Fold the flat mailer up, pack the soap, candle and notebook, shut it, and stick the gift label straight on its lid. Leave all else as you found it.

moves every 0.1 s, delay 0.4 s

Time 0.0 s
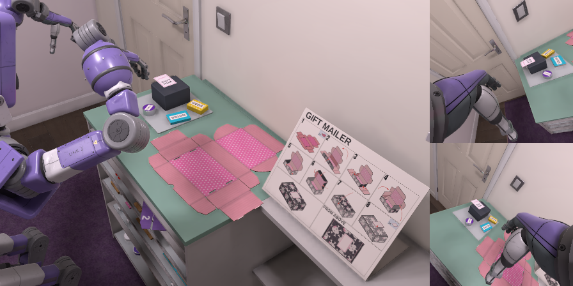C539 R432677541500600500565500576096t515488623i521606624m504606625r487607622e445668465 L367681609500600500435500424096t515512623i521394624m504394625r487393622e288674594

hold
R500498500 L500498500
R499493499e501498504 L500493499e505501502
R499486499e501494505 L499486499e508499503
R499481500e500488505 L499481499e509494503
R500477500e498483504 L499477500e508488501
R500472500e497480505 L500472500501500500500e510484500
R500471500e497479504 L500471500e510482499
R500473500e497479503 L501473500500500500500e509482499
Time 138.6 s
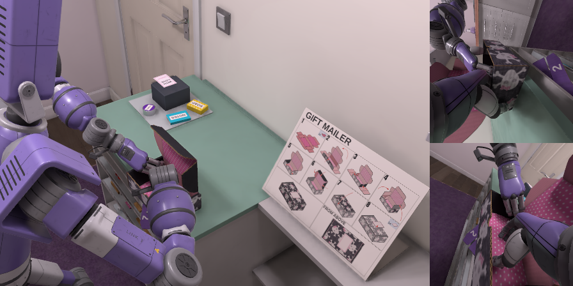C539 R461749483506600502480499598046t515516624i521577625m504577626r487578622e479704386 L451744517560567544441500581012t518461622i521433625m504436625r488438621e357676557

Rt503497501 L506504492t500501500i500498500r500499500
L506505493t500500499i500497500m500497500r500497500
Lt501497499i500496501m500496501r500496500
Rt504498501i500501501 Lt501496498i500497500m500496500r500496500
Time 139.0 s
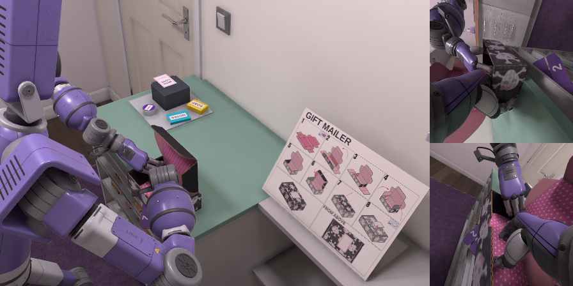C539 R461749483506600502480499598046t514516624i520577625m504577626r487578622e479704386 L451744516560567544441500581013t518464623i521434624m504437625r488438621e358677557

Lt502494498i500499500
Lt502493498i500502500
Lt502492498
Lt502491498i500504500
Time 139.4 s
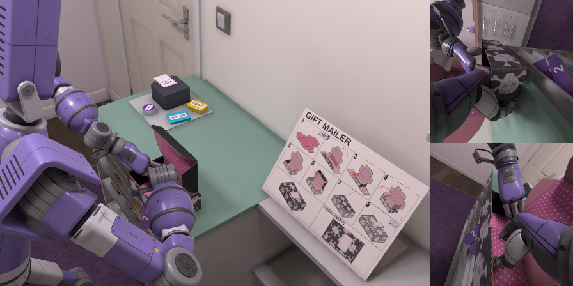C539 R461749483507600502480499598046t514516624i520577625m504577626r487578622e479704386 L452745515560567545441500580024t517471624i521430625m504433625r488435621e360678556

Ri500501500 Lt502490497
Lt498501500i501500500m500503500r500504500
L502502499t498503500i500499500m500504500r500505500
L501502499t498503501m500504500
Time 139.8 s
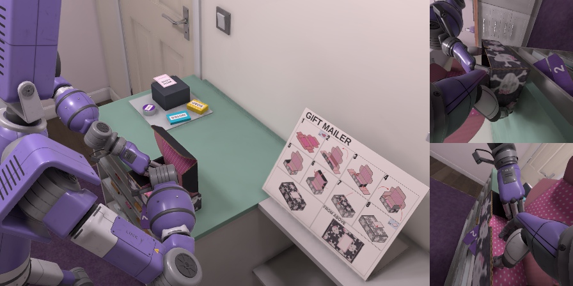C539 R461749483507600502480499598046t515516624i521577626m504577626r487578622e479704386 L452745515560567544441500580025t517471624i521430625m504432625r488433622e360678556

L500502501m500504500r500505500
L499501503t499501500m500504500r500505500
L499501504t500499500m501500500r500502500
L499500504t501489498i500506499m501502499r500497500
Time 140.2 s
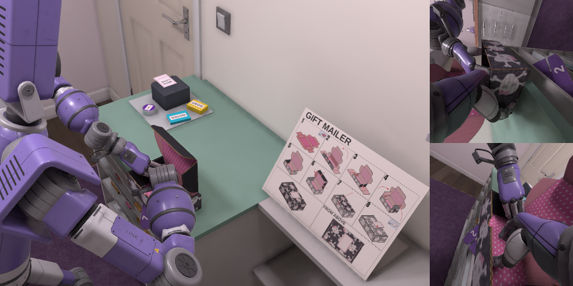C539 R461749483507600502481499598046t515517624i521578625m504577626r487578622e479704386 L453746514560567544441500581027t516475624i521429625m504435625r488438622e360678556

L499500504t502480495i500511498m501505498
Ri499500501 L499500504t503472490i500516496m500509497
L499499503t502481493i500511497m500507497
L499498503t501484494i500512497m500509497r500502500
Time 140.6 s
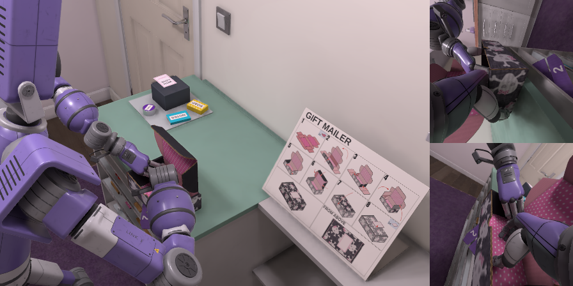C539 R461749483507600502481499598046t515517624i521578625m504577626r487578622e479704386 L452746515560567544441500581025t515473624i521430625m504435625r488440622e359678556

Ri499501500 L499497502t501484494i499513496m500510497
L499497502t501481492i499515495m500511496
L500497502t501478491i499517494m500512495
Ri498500500 L500496502r500501500
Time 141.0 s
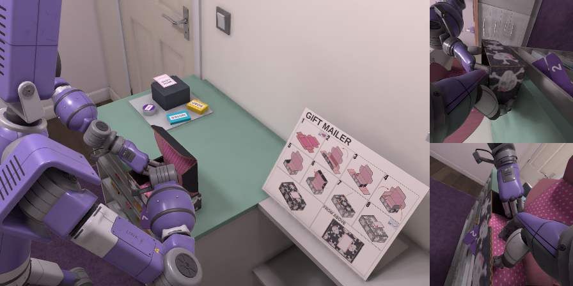C539 R461749483506600503480499598046t515517624i521577626m504577626r487578622e479704386 L451745516560567544441500581014t516464622i521434625m504437625r488438622e357677556

Rt503496501 L499496502t501478490i499518494m501513494r500503500
L499495502m501514495r500506498
L500496502r501507497
Lt500479491i500514496r501507497
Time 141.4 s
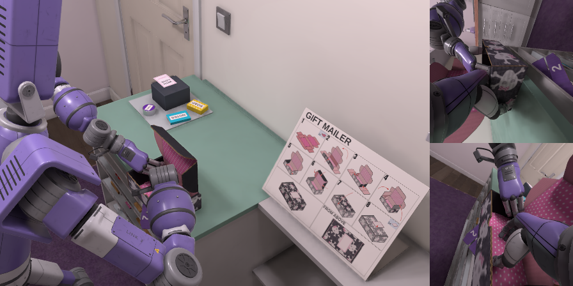C539 R461749483506600502480499598046t515517624i521578625m504577626r487578622e479704386 L451745516560567544441500581010t517462622i521436624m503438625r488439622e357677557

Rt503497500
hold
Rt502496500i500500501 L501499500t500478490i500512496m501513495r500505498
L503504497502499497500
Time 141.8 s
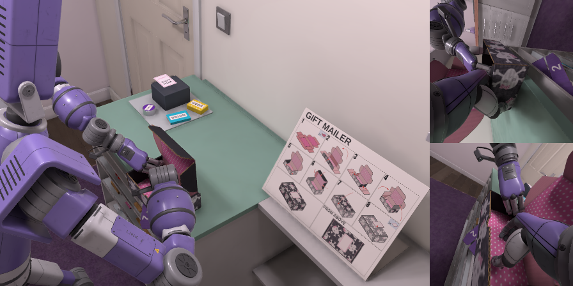C539 R461749483507600502480499598046t515517625i520577625m504577625r487578622e479704386 L451744517560567544441500581004t517460622i520441623m504441625r488441621e357676557

Ri501500501 L505508495503499495500
L504509494503500494500t500476489
Rt502497501i501501500 L504511494503500495500
L504510495502500497500t503473488i499508497m500509496
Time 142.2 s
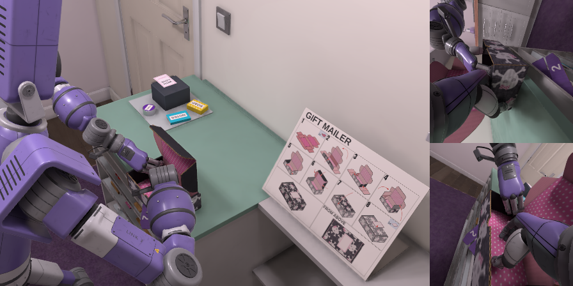C539 R461749483507600502481499598046t516516624i520577625m504577626r487578622e479704386 L451745516561566545441499581004t517461622i521442624m504442625r488442621e357677556

Rt501498501i501501500 L504509496t506471487i499510496r500501500
L504509497500501499500r500501500
Ri502501501
L504508497m501507497
